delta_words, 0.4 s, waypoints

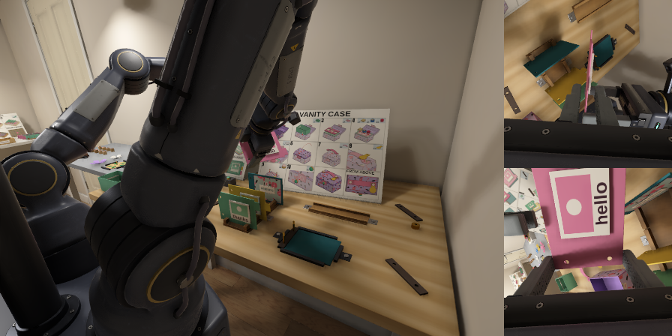R -29 172 654, -34 65 68, 28 76 -58, 89. L -2 122 725, 28 77 -58, 34 -64 -69, 18. Base. Camera 369, -2 33 94, 100 7 0

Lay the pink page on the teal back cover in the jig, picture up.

R right 32 down 35 near 50 tipnear 17 cw 18 tipleft 1 close 7 L left 2 up 5 away 4 B500500500
